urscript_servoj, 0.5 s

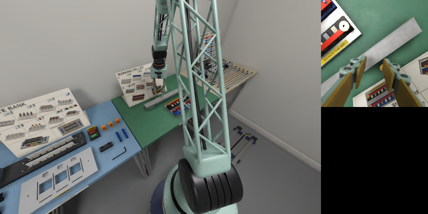R joints 24 36 111 0 33 20, 677 -285 105, -1 0 -100, 69 72 0, 42. Torso joints 146. Camera 45 162 717, 57 -41 -71, -59 -81 0
servoj([0.4152, 0.6262, 1.9432, -0.0016, 0.5800, 0.3508])
rq_move(194)
set_torso([0.146])

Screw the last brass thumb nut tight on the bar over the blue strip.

servoj([0.3873, 0.6838, 1.8606, 0.0001, 0.5960, -0.2004])
